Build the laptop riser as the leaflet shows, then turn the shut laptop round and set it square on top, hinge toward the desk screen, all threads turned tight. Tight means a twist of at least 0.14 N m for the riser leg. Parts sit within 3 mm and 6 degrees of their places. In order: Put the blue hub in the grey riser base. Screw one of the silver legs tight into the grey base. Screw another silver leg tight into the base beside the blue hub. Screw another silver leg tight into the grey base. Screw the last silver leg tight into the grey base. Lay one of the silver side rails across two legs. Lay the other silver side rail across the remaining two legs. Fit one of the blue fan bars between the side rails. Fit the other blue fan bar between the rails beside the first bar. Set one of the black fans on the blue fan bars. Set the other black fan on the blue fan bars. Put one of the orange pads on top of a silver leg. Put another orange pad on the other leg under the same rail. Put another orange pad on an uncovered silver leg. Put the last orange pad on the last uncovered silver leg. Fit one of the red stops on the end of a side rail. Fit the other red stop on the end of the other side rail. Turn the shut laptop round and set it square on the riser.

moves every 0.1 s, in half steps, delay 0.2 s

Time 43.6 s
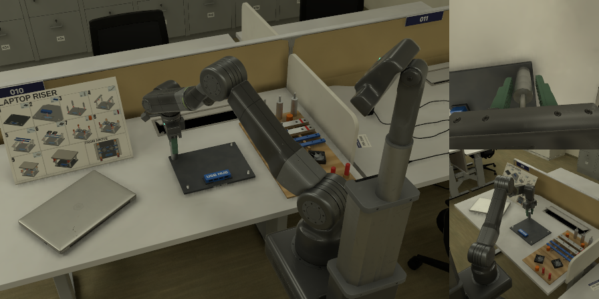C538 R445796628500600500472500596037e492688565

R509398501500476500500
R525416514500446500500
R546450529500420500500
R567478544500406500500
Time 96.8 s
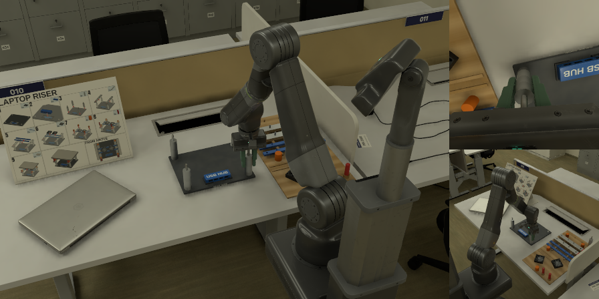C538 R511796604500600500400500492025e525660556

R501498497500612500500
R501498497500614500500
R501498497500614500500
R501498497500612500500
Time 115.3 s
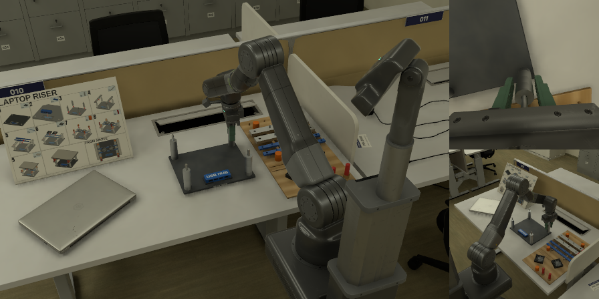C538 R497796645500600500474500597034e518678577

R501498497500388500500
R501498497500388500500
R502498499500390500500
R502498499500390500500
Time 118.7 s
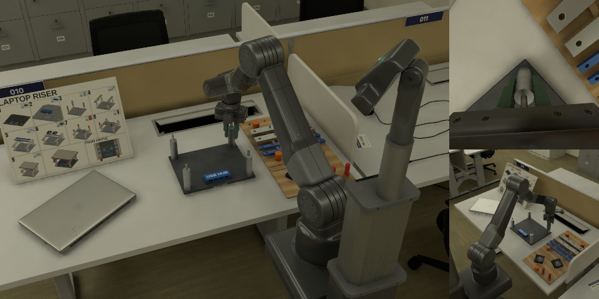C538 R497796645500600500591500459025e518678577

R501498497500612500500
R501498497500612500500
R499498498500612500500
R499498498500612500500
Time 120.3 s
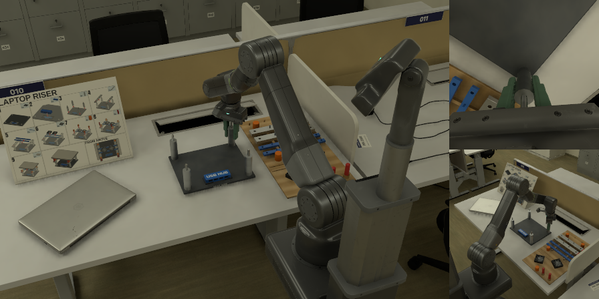C538 R497796645500600500419500559025e518678577

R502498499500614500500
R502498499500614500500
R501498497502612499500
R501498497500612500500
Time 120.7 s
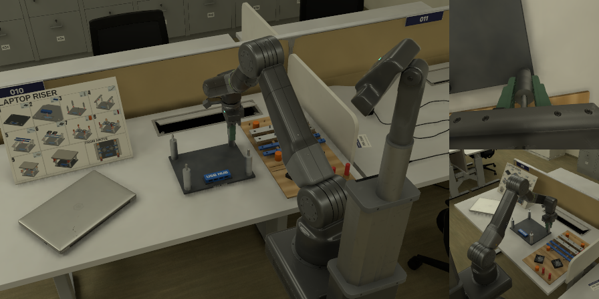C538 R497796645500600500479500598025e518678577

R501498497500604500510
R502498499500564500509
R502498499500512500500
R501498497500454500500
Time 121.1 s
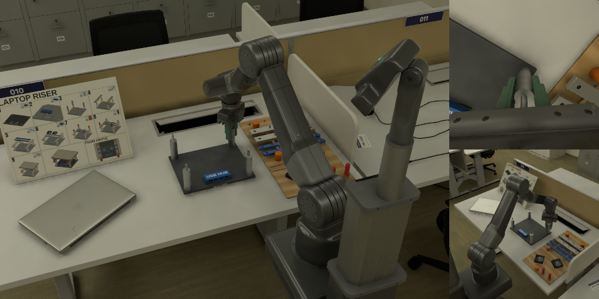C538 R497796645500600500565500576025e518678577

R501498497500410500500
R501498497500392500500
R502498499500388500500
R502500499500388500500
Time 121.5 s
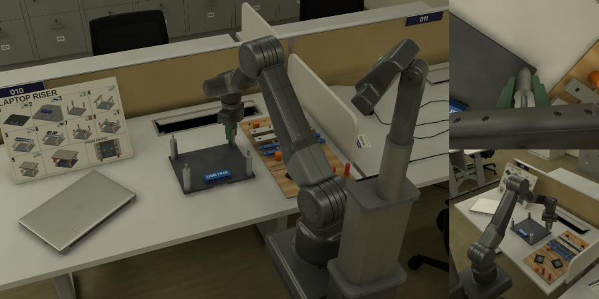C538 R497796645500600500544500590026e518678577

R502500499500388500500
R501498497500390500500
R499498498500390500500
R499498498500388500500
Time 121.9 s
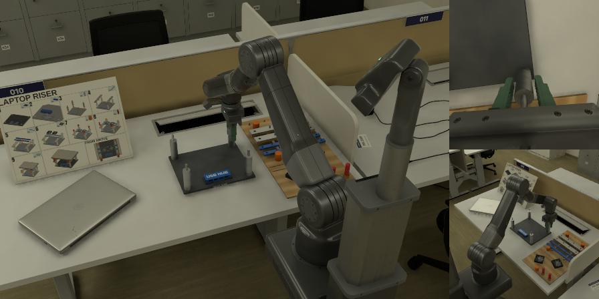C538 R497796645500600500464500593034e518678577

R502498499500388500500
R502498499500388500500
R502498499500388500500
R501500497500388500500
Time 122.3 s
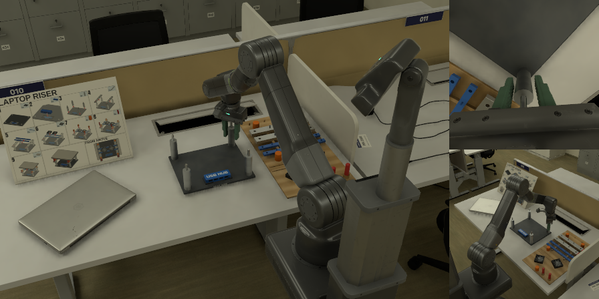C538 R497796645500600500407500536034e518678577

R501500497500390500500
R502498499500390500500
R502498499500388500500
R502498499500388500500
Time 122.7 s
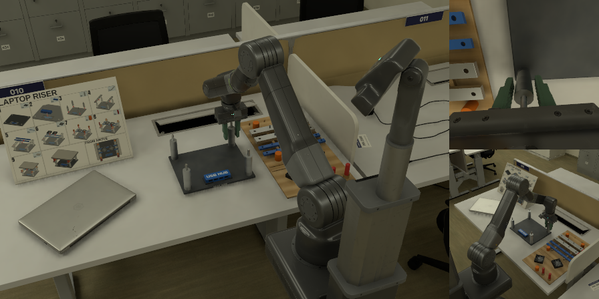C538 R497796645500600500410500456034e518678577

R501498497500388500500
R501498497500388500500
R501498497500390500500
R500498500500390500500
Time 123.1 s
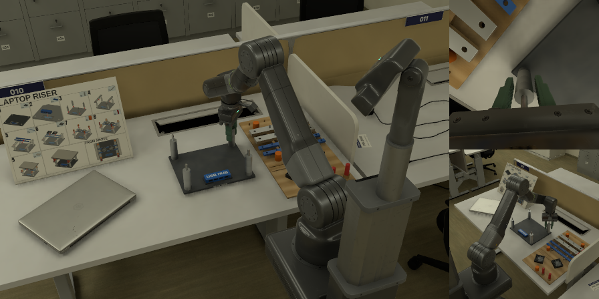C538 R497796645500600500462500408034e518678577

R500498500500388500500
R502500499500388500500
R501500497501388502500
R501498497501388502500
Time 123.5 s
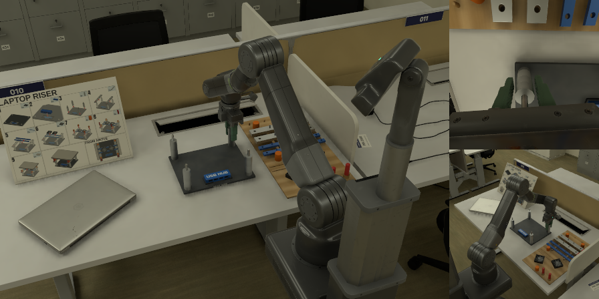C538 R497796645500600500551500414034e518678577

R502498499500388500500
R502498499502390499500
R502498499500396500483
R501498497500432500500
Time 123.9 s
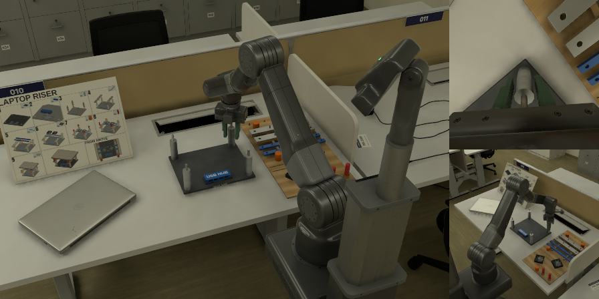C538 R497796645500600500595500470034e518678577

R502500499500470500500
hold
hold
hold
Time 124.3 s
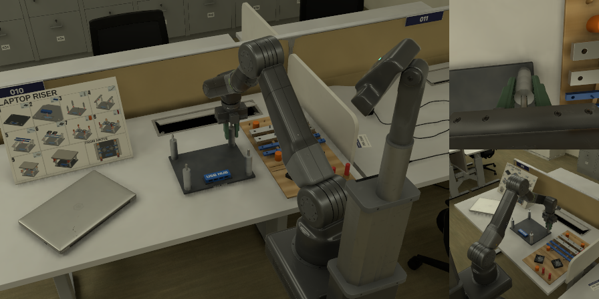C538 R497796645500600500595500532025e518678577

hold
R501498497500546500490
R501498497500594500500
R501498497500612500500
R502498499500612500500
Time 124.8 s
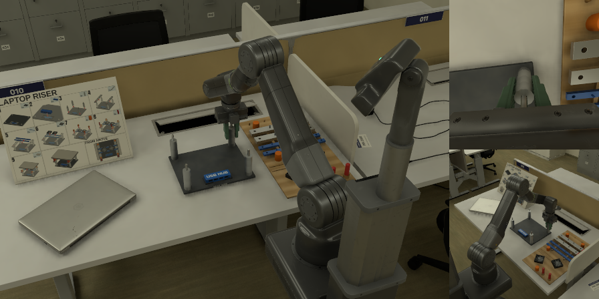C538 R497796645500600500596500529025e518678577

R502498499500612500500
R502498499500612500500
R502498499500612500500
R501498497500612500500
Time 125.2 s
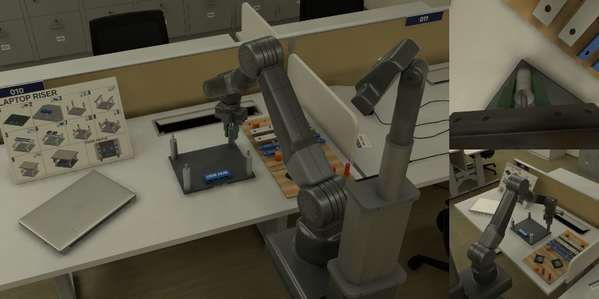C538 R497796645500600500581500441025e518678577

R501498497500614500500
R501498497500614500500
R502498499500612500500
R502498499500612500500
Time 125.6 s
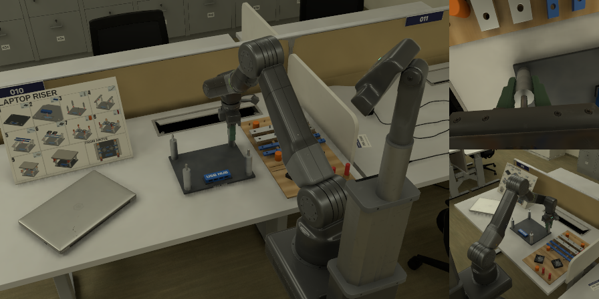C538 R497796645500600500510500401025e518678577

R502498499500612500500
R501498497500612500500
R501498497500614500500
R501498497500614500500
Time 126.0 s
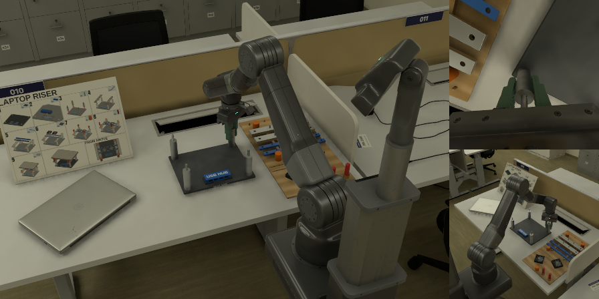C538 R497796645500600500433500426025e518678577

R501498497500612500500
R501498497500612500500
R501498497500612500500
R501498497500612500500
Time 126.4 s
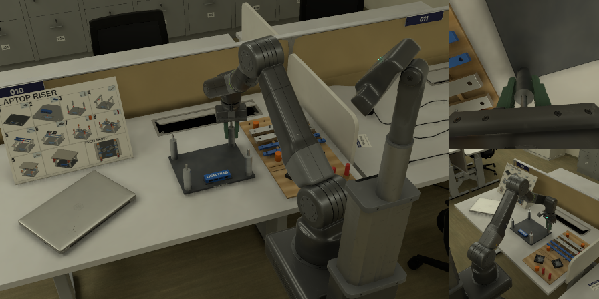C538 R497796645500600500400500500025e518678577

R501498497500612500500
R501498497500614500500
R501498497500614500500
R501498497500612500500
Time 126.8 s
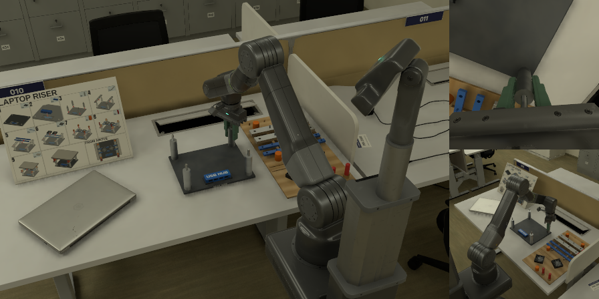C538 R497796645500600500425500567025e518678577

R501498497500612500500
R501498497500612500500
R501498497500612500500
R501498497500604500510
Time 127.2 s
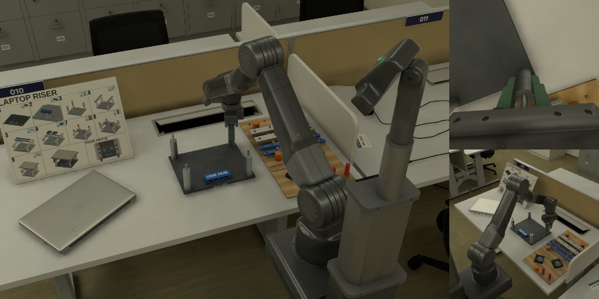C538 R497797645500600500510500600025e518678577

R501498497500564500509
R502498499500514500500
R502498499500460500500
R501498497500420500500
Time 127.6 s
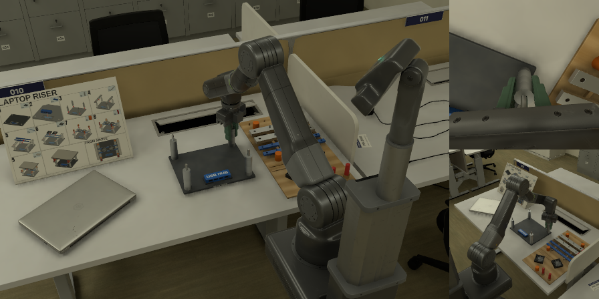C538 R497797645500600500571500571025e518678577

R499498498500402500500
R499498498500398500500
R501498497500398500500
R502498499500400500500
